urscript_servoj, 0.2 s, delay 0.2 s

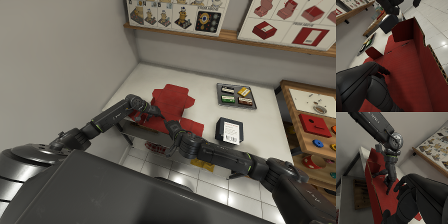R joints 42 22 -87 118 -1 -61 58, 374 103 872, 22 21 -95, 68 66 31, 28, tips 13 10 92, 13 65 91, 5 37 62, -8 34 55, -18 33 50. L joints 15 42 -29 95 -112 60 136, 463 213 790, 1 1 -100, -48 88 0, 63, tips 13 12 102, 13 -91 103, 6 -36 62, -8 -34 55, -18 -33 50. Torso joints 759. Base. Head 18 55. Camera 119 23 1419, 55 18 -82, 31 -95 0
servoj([0.7328, 0.3895, -1.5243, 2.0619, -0.0140, -1.0659, 1.0079]) # right
rq_move(166) # right
set_thumb([0.013, 0.010, 0.092]) # right
set_index([0.013, 0.065, 0.091]) # right
set_middle([0.005, 0.037, 0.062]) # right
set_ring([-0.008, 0.034, 0.055]) # right
set_little([-0.018, 0.033, 0.050]) # right
servoj([0.2549, 0.7341, -0.5044, 1.6605, -1.9588, 1.0415, 2.3727]) # left
rq_move(55) # left
set_thumb([0.013, 0.012, 0.102]) # left
set_index([0.013, -0.091, 0.103]) # left
set_middle([0.006, -0.036, 0.062]) # left
set_ring([-0.008, -0.034, 0.055]) # left
set_little([-0.018, -0.033, 0.050]) # left
set_torso([0.759])
set_base([0.000, 0.000, 0.0000])
set_head([0.3141, 0.9600])

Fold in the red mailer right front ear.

servoj([0.6068, 0.3542, -1.5597, 1.9125, -0.3081, -0.9105, 1.1344]) # right
rq_move(165) # right
set_thumb([0.013, 0.011, 0.091]) # right
set_index([0.013, 0.067, 0.091]) # right
set_middle([0.005, 0.037, 0.063]) # right
set_ring([-0.008, 0.034, 0.056]) # right
set_little([-0.018, 0.033, 0.051]) # right
servoj([0.2469, 0.7255, -0.5046, 1.6381, -1.9470, 1.0243, 2.3468]) # left
rq_move(101) # left
set_thumb([0.014, 0.005, 0.104]) # left
set_index([0.014, -0.090, 0.103]) # left
set_middle([0.006, -0.036, 0.063]) # left
set_little([-0.018, -0.033, 0.049]) # left
set_base([0.000, 0.000, -0.0002])
